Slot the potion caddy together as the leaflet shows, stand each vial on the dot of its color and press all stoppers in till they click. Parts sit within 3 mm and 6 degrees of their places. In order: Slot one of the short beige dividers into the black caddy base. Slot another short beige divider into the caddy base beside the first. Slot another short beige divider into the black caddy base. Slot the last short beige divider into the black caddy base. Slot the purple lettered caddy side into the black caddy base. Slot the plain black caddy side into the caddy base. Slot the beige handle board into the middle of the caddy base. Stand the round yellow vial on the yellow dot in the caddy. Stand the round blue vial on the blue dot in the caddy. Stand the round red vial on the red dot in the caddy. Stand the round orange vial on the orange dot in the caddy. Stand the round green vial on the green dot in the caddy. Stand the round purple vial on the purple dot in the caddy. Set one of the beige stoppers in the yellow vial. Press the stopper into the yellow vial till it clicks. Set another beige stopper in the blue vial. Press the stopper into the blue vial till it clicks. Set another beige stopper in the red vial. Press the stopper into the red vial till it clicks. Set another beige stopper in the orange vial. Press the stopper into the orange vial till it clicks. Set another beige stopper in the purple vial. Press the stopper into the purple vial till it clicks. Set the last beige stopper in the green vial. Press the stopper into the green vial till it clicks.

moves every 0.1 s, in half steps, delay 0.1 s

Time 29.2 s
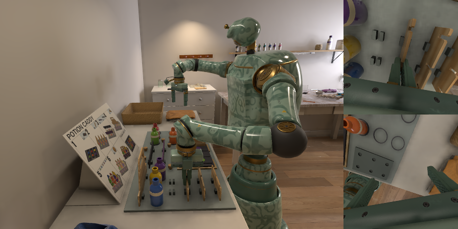C518 R511576548500600500440500580110e542521614 L513616405500600500600500501005e575555367

hold
hold
L500490500
L501476502
L502448506500496500500
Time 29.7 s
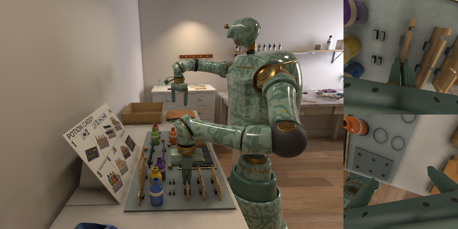C518 R511576548500600500440500580110e542521614 L513614405500600500600500501005e575555367

L504426517500490500500
L510426539501476502500
L515444564501460502500
L518470582502448499500
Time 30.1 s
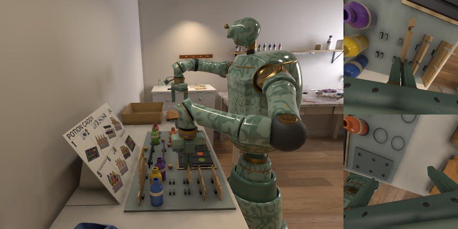C518 R511576548500600500440500580110e542521614 L514601410499600500599501514005e573550366

L521490595502438499500
L524498601503434500500
L525500603503434500500
L524500601503434500500
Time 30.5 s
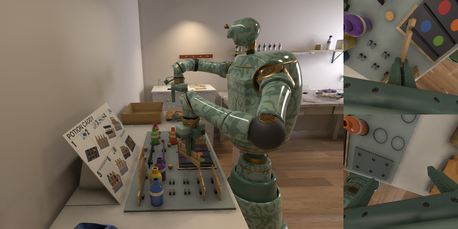C518 R511576548500600500440500580110e541521614 L519598430498600500583501556005e563551371

L522500600503434500500
L524498601503434503500e433510557
L524498601503434503500e433508566
L524498598501434502500e432500572
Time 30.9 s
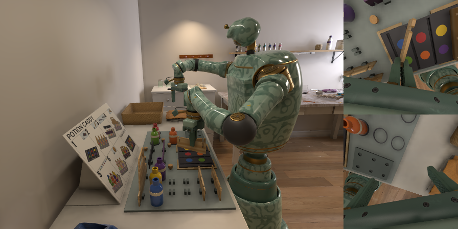C518 R511576548500600500440500580110e541521614 L523599451497600500548501588005e549553381

L523502594503436500500
L518518579503446500500
L514536562501458502500
L510548536501474502500
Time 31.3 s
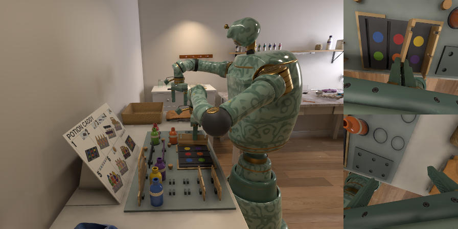C518 R511576548500600500440500580110e541521614 L527601470496600499508501600005e536553397

L506548516
L503534503
L502518499
L500506500500498500500
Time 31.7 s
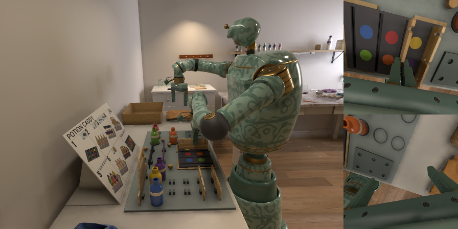C518 R511576548500600500440500580110e541521614 L528610473496600500500500600005e536559401

L500500500
hold
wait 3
L500500497
hold
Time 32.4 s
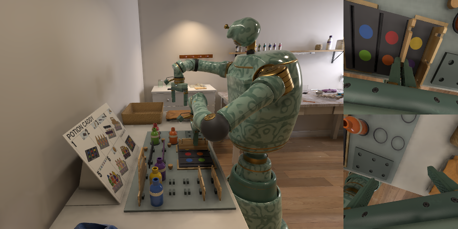C518 R511576548500600500440500580110e542521614 L528610473496600500499500600005e536560401

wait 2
L500500500
L501504502
L501508502e507514502
L501510502
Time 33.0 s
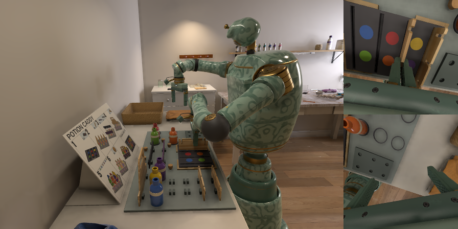C518 R511576548500600500440500580110e542521614 L528611473495600500499500600005e537560401

L503508500
L503504500
L503504500502500499500
L503504500502500496500
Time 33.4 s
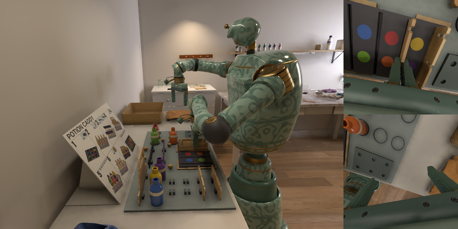C518 R511576548500600500440500580110e542521614 L528612473495600500499500600005e538562401

L500506500500500494500
L499506498499500496500
L500506500500500497500
L500504500
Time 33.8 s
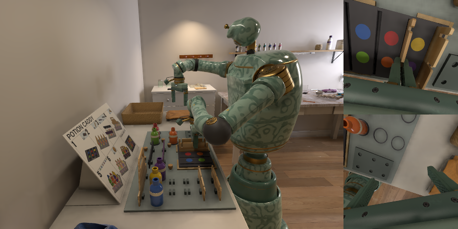C518 R511576548500600500440500580110e542521614 L528614473499600500499500600005e538563401

L500504500
hold
R500500500
hold
hold
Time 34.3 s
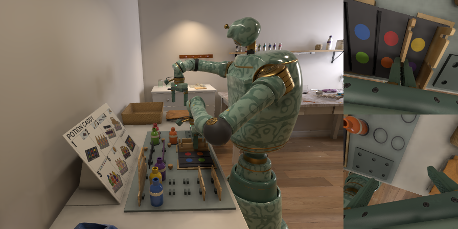C518 R511576548500600500440500580110e542521614 L528614473500600500499500600005e538563401

L500500500
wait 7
L500500500500500500524
hold
hold
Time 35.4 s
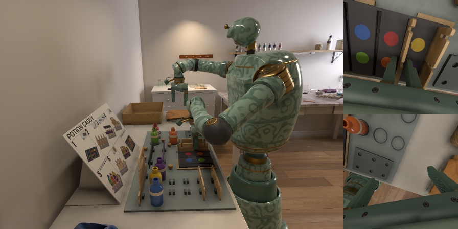C518 R511576548500600500440500580110e542521614 L528614473500600500499500600028e538563401

hold
L503496500
L502488499
L500476500
L500456500
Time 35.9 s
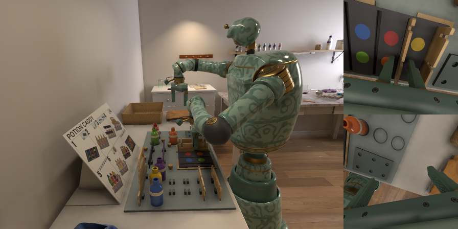C518 R511576548500600500440500580110e542521614 L528613473500600500499500600029e538562401

L500444494500504500500
L499460474500516500500
L499482453500532500500
L500496429499548498500e544506438
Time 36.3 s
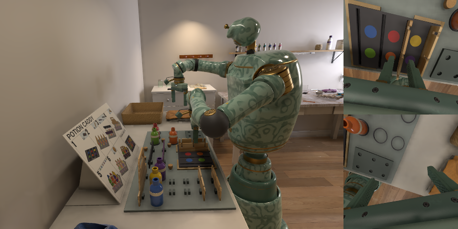C518 R511576548500600500440500580110e542521614 L528604471499600501504500600029e536555399

L500500411499558498500e561508427
L499500401498564501500e571502420
L499500398498566501500e577496423
L499500398500566500500
